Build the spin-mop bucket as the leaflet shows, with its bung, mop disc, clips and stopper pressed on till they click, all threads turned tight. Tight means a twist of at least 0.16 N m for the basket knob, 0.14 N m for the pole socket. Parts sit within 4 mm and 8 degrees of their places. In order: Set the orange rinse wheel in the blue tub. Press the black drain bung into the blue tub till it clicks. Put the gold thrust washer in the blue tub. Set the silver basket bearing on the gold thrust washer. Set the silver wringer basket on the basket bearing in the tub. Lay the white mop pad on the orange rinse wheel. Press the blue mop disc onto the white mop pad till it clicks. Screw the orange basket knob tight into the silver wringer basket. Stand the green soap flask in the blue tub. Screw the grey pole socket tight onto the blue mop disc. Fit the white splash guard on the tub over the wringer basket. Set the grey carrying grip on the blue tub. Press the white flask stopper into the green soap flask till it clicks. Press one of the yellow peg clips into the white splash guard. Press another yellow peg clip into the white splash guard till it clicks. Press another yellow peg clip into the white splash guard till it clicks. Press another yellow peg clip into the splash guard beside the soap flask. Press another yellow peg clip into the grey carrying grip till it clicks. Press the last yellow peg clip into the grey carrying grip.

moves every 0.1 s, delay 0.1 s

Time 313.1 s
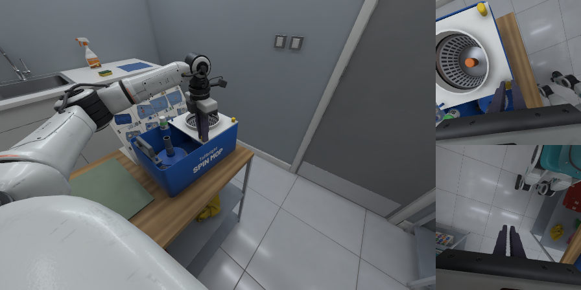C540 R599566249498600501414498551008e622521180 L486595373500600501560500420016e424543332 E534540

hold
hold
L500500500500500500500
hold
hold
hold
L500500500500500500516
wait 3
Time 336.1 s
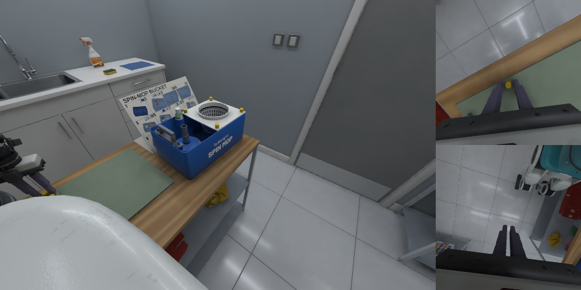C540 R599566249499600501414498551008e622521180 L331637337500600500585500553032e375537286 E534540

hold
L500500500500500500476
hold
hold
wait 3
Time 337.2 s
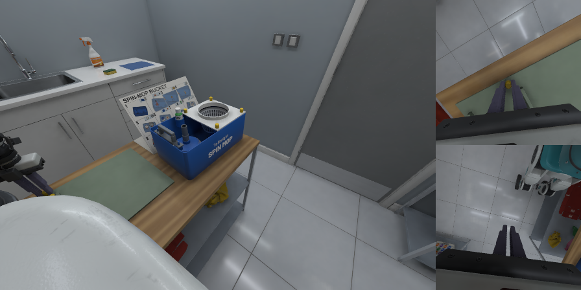C540 R599566249499600501414498551008e622521180 L333632338500600500585500553017e374535284 E534540

L515472507
L524474512500498500500e497488490
L533477517500497500500
L539479520500497499500
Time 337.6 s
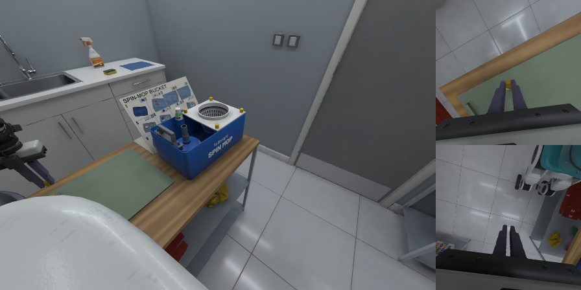C540 R599566249499600501414498551008e622521180 L342622343499600500583500556017e373529279 E534540

L542479521500497499500
L543479522500497500500
L543480522500497500500
L543480522500497499500
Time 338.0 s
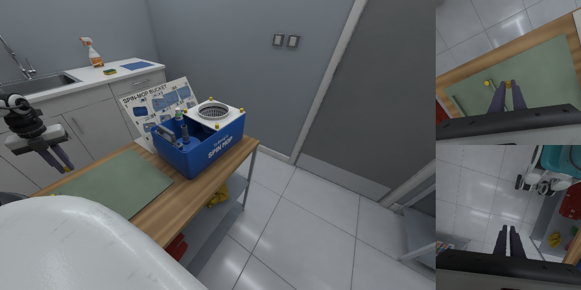C540 R599566249499600501414498551008e622521180 L361613353499600500580501560017e374525281 E534540

L543480522500497499500e503506512
L543480522500497499500
L543480522500497499500
L543480521500497500500
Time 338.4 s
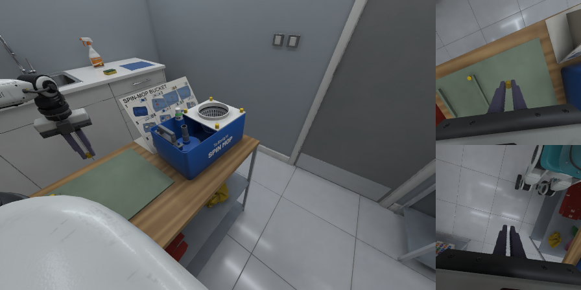C540 R599566249499600501414498551008e622521180 L380604362500600500577500563017e377527288 E534540

L543480522500497500500
L543480522500497500500
L542480522500497500500
L542479522500497500500
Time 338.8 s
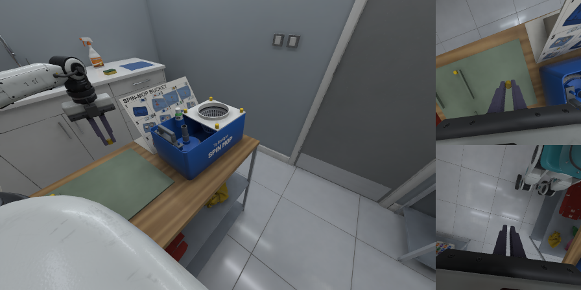C540 R599566249499600501414498551008e622521180 L400594372500600500574500567017e382533299 E534540

L543479522500497499500
L543480522500497500500
L542480521500497500500
L541480521500497500500
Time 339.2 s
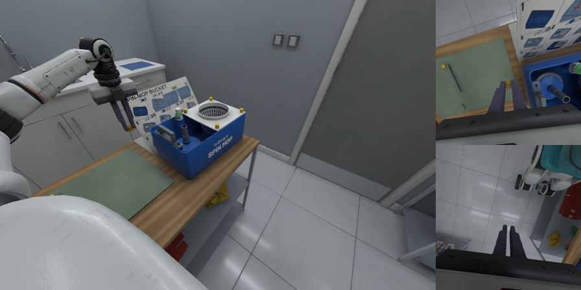C540 R599566249499600501414498551008e622521180 L419585382500600500571500570017e394540314 E534540

L537483519500497500500
L532487516e528499520
L525494513501499500500e521498514
L517503509501498500500e512499508
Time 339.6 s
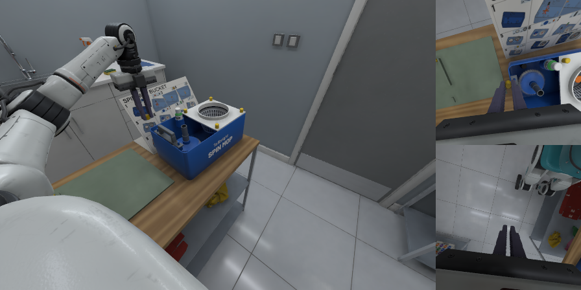C540 R599566249499600501414498551008e622521180 L434579389500600500568500573017e407540325 E534540

L510510506e505501503
L503510502e499503499
L500508500
hold
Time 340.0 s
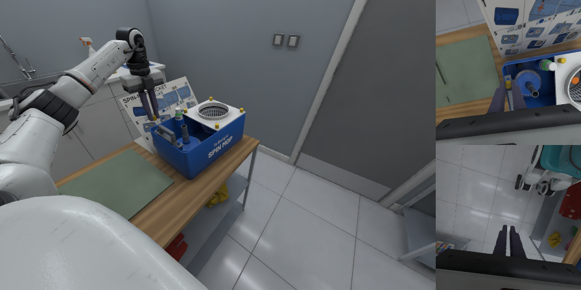C540 R599566249499600501414498551008e622521180 L436583390500600500568500574017e408541325 E534540

hold
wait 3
L501504499
L503509498
L503515498
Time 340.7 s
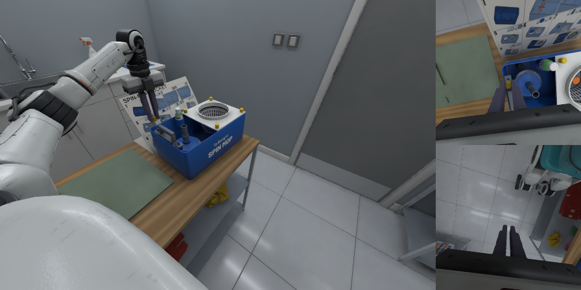C540 R599566249498600501414498551008e622521180 L436584390500600500568500574017e407542325 E534540

L501519499
L500519500
L500515500
L500513500
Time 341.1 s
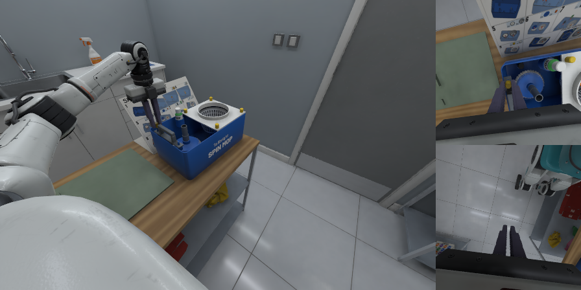C540 R599566249498600501414498551008e622521180 L436592390500600500568500573017e406544323 E534540

L500513500
L500513500
L500513500
L500517500499500500500
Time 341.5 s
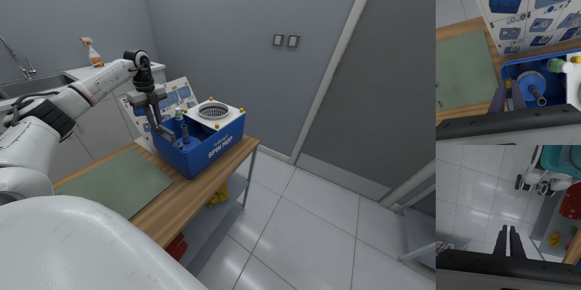C540 R599566249498600501414498551008e622521181 L436596390500600501568499574017e405545323 E534540

L500520500
L500521500
L500519500
L500513500
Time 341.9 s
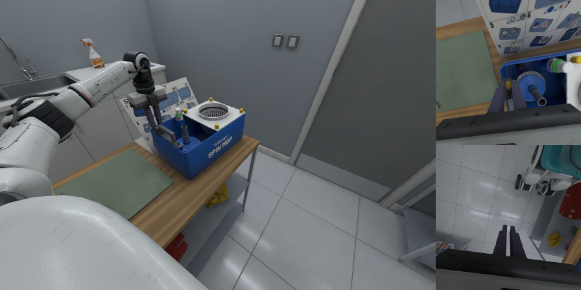C540 R599566249498600501414498551008e622521181 L436597390501600501568499574017e405545324 E534540

L500507500
L500501500
L500497500
L500496500
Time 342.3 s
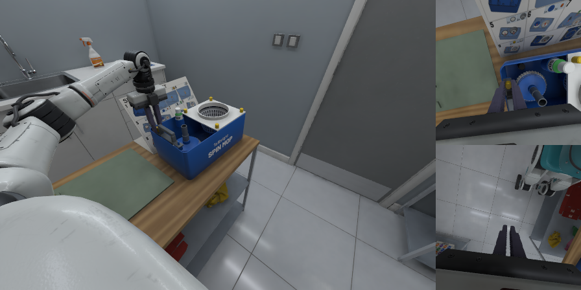C540 R599566249498600501414498551008e622521180 L436596389500600500568500573017e405545323 E534540

hold
hold
L500499499
hold
hold
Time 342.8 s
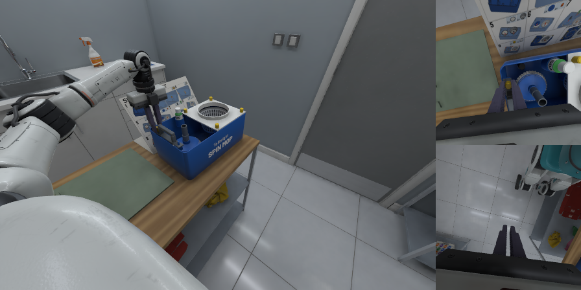C540 R599566249499600501414498551008e622521180 L436596389500600500568500573017e405545323 E534540

hold
L500500500500500500500
hold
hold
hold
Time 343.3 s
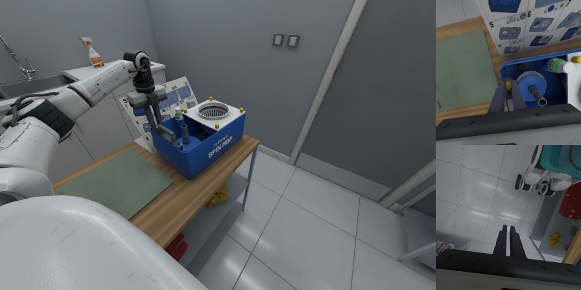C540 R599566249499600501414498551008e622521180 L436596389500600501568499573017e405545323 E534540

L500500500500500500515
hold
hold
hold
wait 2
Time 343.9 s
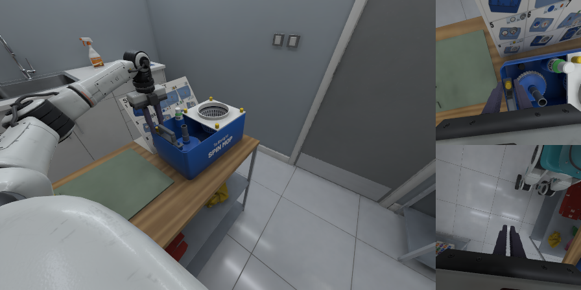C540 R599566249498600501414498551008e622521180 L436596389500600500568499573032e405545323 E534540

hold
L500495500
L500487500499500500500
L500478500
L498469499
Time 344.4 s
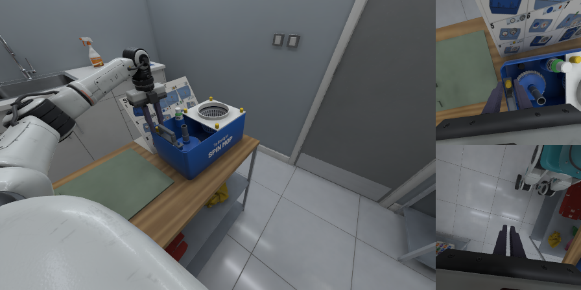C540 R599566249499600501414498551008e622521180 L436591389500600500568500573032e406544324 E534540

L493469496500503501500
L487475493500507501500
L479487489500511500500
L473498484500514500500
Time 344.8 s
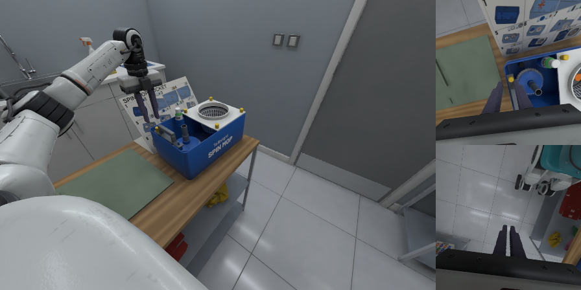C540 R599566249498600501414498551008e622521180 L432580387500600500573500568032e403540322 E534540

L468508481500516500500
L465515480500517500500
L464518479499518500500
L464519478499519500500
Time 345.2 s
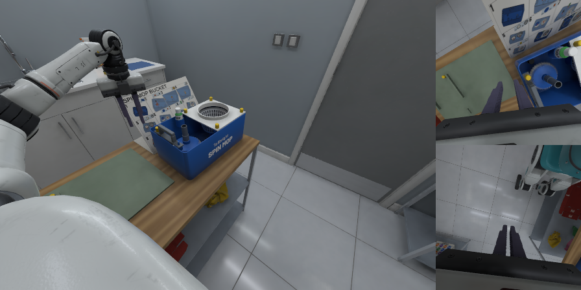C540 R599566249498600501414498551008e622521180 L418585379499600500588500548032e390538310 E534540

L463520478500519500500
L463520479500518499500
L464519479500518499500
L464519479500518500500
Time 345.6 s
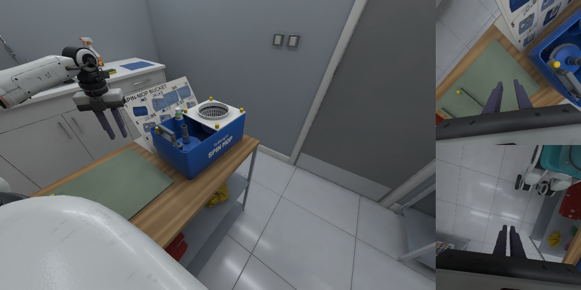C540 R599566249498600501414498551008e622521180 L399595368500600500598500517032e380530295 E534540

L464520479500519500500e489489475
L463520479499519500500e491493477
L463519478499518500500e492494477
L463519478500518500500e493494479
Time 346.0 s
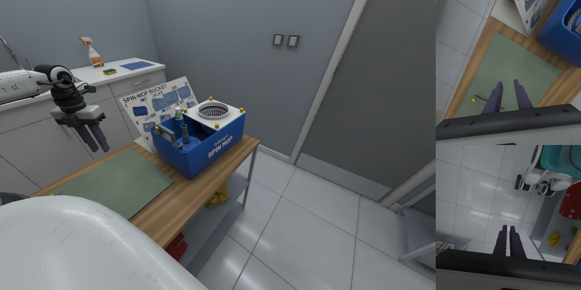C540 R599566249498600501414498551008e622521180 L385602360500600500600500492032e375526284 E534540

L464520479500519500500e495494482
L464520479500519500500e496496484
L463520479500519501500
L463519479500519500500
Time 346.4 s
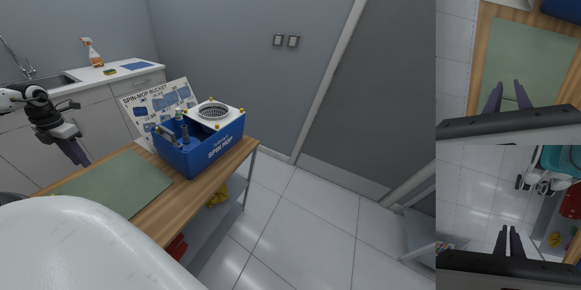C540 R599566249498600501414498551008e622521180 L369612350500600500593500464032e373524277 E534540

L464519479500519500500
L464520479500518500500
L465519480500518500500
L466518480500517501500e497511493
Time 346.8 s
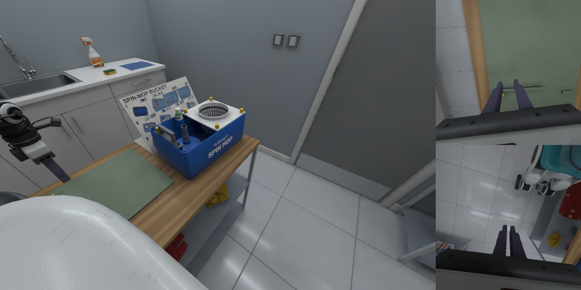C540 R599566249498600501414498551008e622521180 L350622340501600500578499437032e372526274 E534540

L471517483500515501500
L478515487500512500500
L485512492500508500500
L492510496500504501500
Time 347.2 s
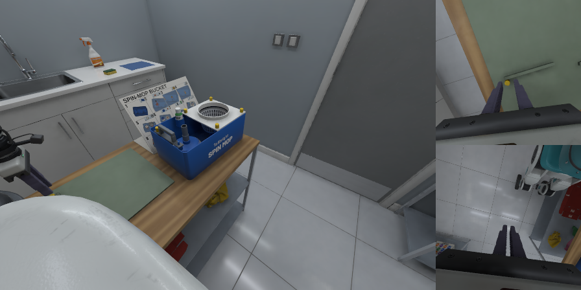C540 R599566249498600501414498551008e622521180 L341628334501600500566500425032e372530272 E534540

L497506498
hold
hold
hold
hold
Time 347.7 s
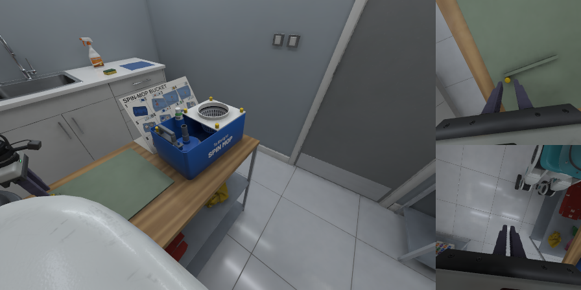C540 R599566249499600501414498551008e622521180 L339630333500600500564500423032e372531273 E534540

L499504500
L499508501
L499513501
L499516500
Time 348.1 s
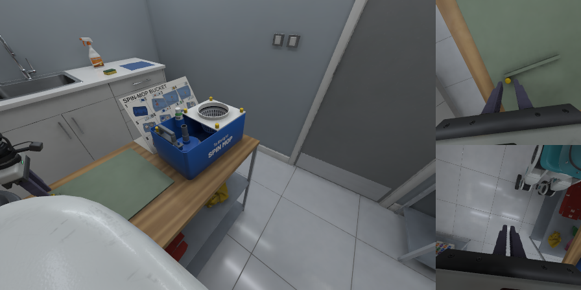C540 R599566249498600501414498551008e622521180 L339633334500600500564500423032e372532274 E534540

L500513500500501500500
L500509500
hold
L500501500
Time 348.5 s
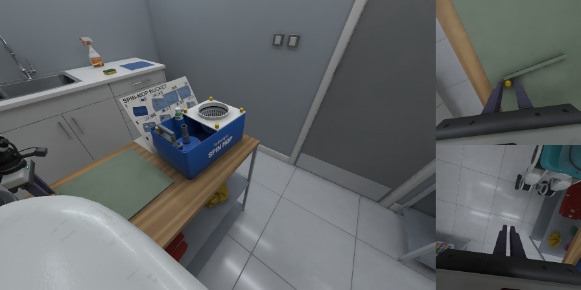C540 R599566249498600501414498551008e622521180 L339637333500600500563500423032e372534276 E534540

hold
hold
L500500500500500500476
hold
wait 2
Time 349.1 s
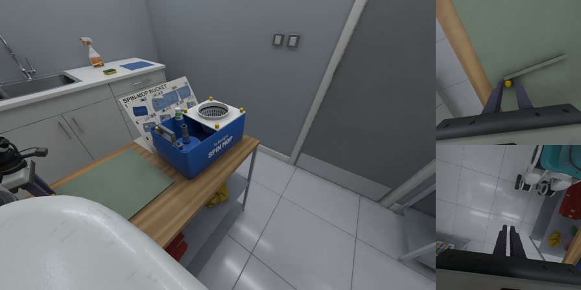C540 R599566249499600501414498551008e622521180 L339637334500600500563500423017e372534276 E534540

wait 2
L500499500
L500495500
L501489500500499500500
L505481501500498500500
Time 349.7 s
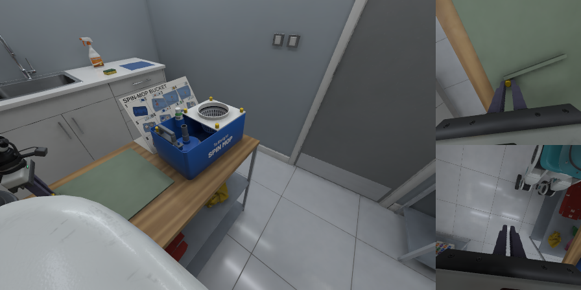C540 R599566249499600501414498551008e622521180 L339635334500600500564500423017e372533275 E534540

L512474503500497500500
L521474505500494500500e499487489
L529477507500491499500
L537479510500489499500
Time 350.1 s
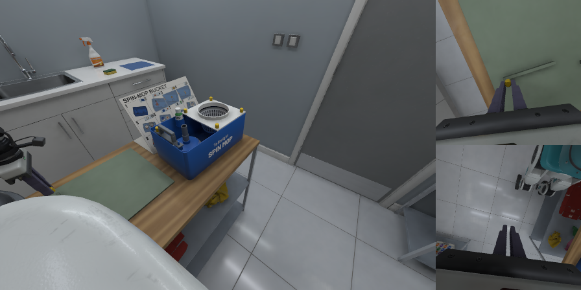C540 R599566249499600501414498551008e622521180 L348624336500600500571501429017e372527271 E534540

L543480511499487499500
L546480512500486500500
L547480512500486500500e501494501
L546480512500486499500e501497503
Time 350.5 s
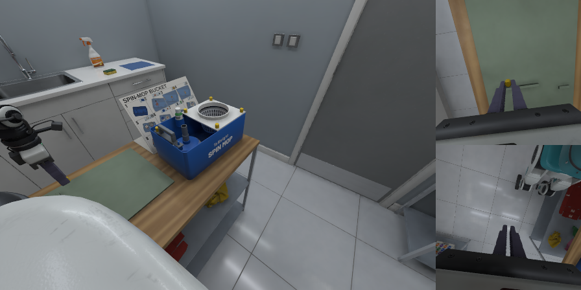C540 R599566249499600501414498551008e622521180 L365616340499600500582501443017e372521270 E534540

L546481512500486499500
L547481512500486499500
L547480512500485499500
L546481512500485499500
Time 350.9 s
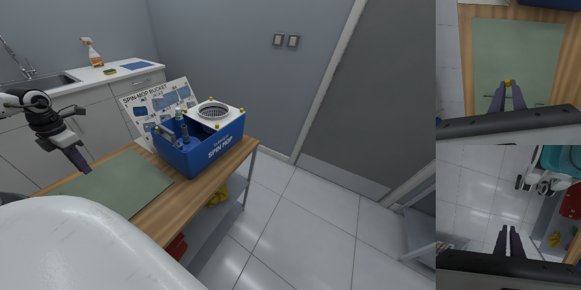C540 R599566249499600501414498551008e622521180 L386607346500600500592500462017e374520275 E534540

L546481512500486500500
L546480512500486500500
L546480512500486499500e506513526
L546481512500486499500e507517528
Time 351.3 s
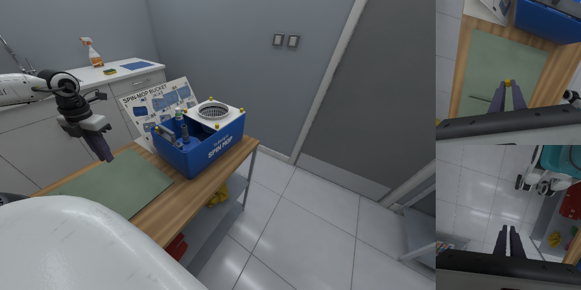C540 R599566249499600501414498551008e622521180 L409597351500600500599500485017e376523284 E534540

L546481513500486499500
L546480512500486500500
L546480512500485500500
L547480512500485500500
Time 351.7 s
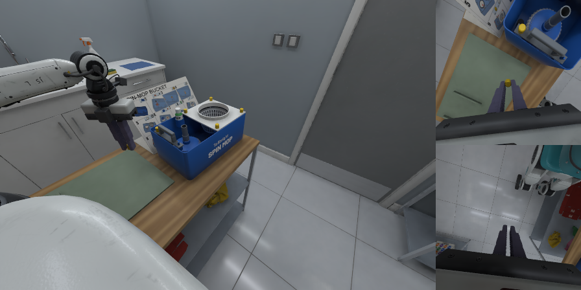C540 R599566249499600501414498551008e622521180 L430588357500600500600500507017e382532300 E534540

L546481512500486499500
L544482512500487500500
L541484511500487500500
L539490510500488500500e534508529
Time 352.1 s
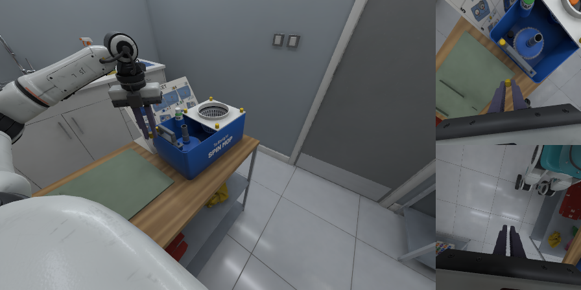C540 R599566249499600501414498551008e622521180 L447581361500600500597500525017e397542317 E534540

L536496509500489500500e527500521
L529503508500491500500e519495514
L521509506500494499500e512498508
L512510503501497499500e503499502
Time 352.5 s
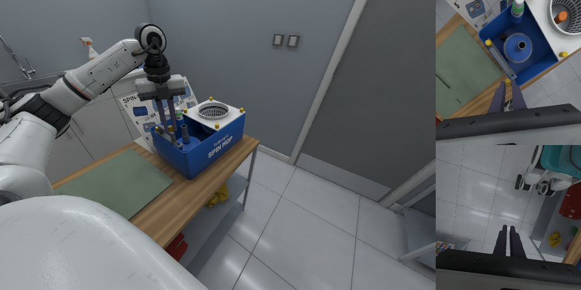C540 R599566249499600501414498551008e622521180 L461580365499600499592501540017e407542324 E534540

L504509501e498498499
L500505500
hold
hold
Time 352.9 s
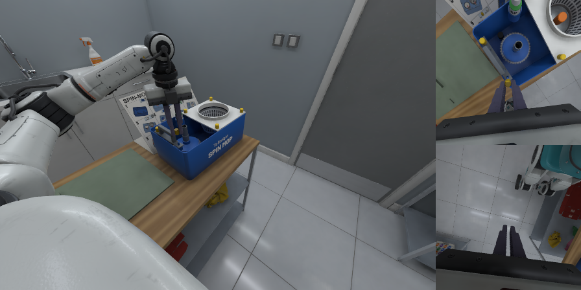C540 R599566249499600501414498551008e622521180 L463583366500600500591500541017e406541324 E534540

L500500500
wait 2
L500506500
L499512499
L499518499499500500500
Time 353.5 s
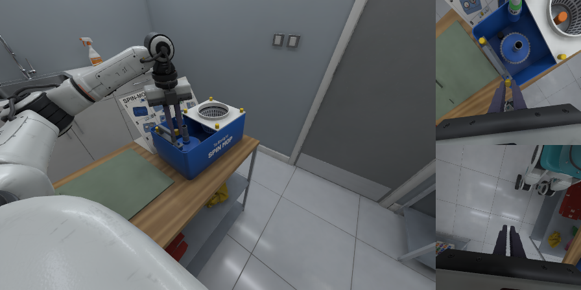C540 R599566249498600501414498551008e622521180 L463585365500600500591500541017e405542323 E534540

L500521500
L500520500
L500517500
L500514500
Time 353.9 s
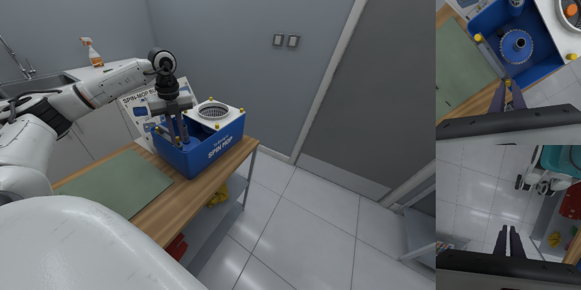C540 R599566249498600501414498551008e622521180 L463593365500600499591500541017e404544322 E534540

L500514500
L500514500
L500517500
L500518500
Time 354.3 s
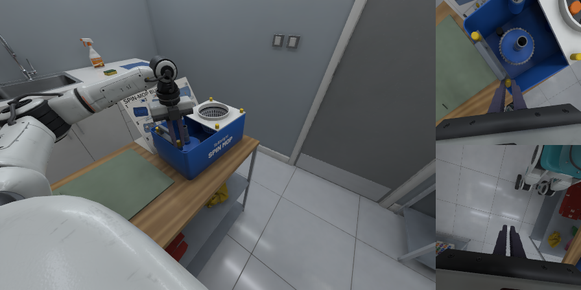C540 R599567249499600501414498551008e622521181 L463596366500600501591499541017e404545323 E534540

L500517499
L500513499
L500508499
L500503500
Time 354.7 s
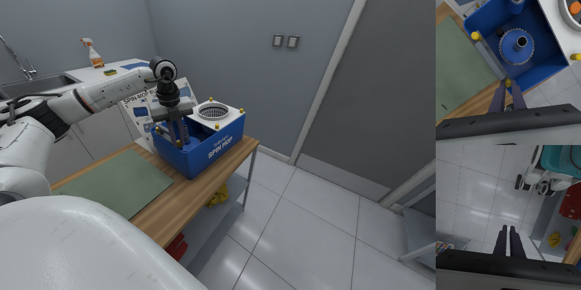C540 R599567249498600501414498551008e622521181 L463596366500600501591500541016e404544322 E534540

L500499500
L500498500
hold
hold
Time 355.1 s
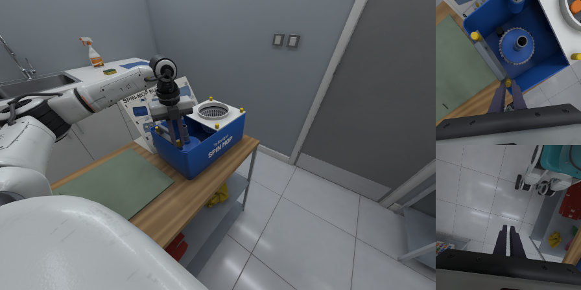C540 R599566249498600501414498551008e622521180 L463596365500600500591500541016e404544322 E534540

L500500500500500500500
hold
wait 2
L500500500500500500512
hold
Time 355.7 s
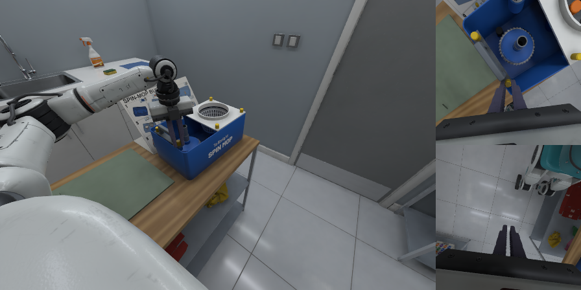C540 R599566249499600501414498551008e622521180 L463596365500600500591500541016e404544322 E534540

hold
hold
L500498500
L500492499
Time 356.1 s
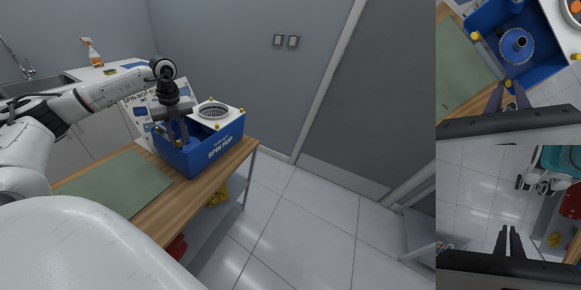C540 R599566249499600501414498551008e622521180 L463596365500600500591500541028e404544322 E534540

L500484499
L500473500
L500463501
L501455500e510485508
